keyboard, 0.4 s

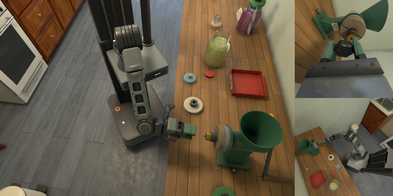R 140 733 293, 98 13 -16, 13 -99 -2, 46. Base. Camera 890, -4 84 54, 100 5 0

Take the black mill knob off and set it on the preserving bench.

> d4 f37 w27 i3 j16 x11
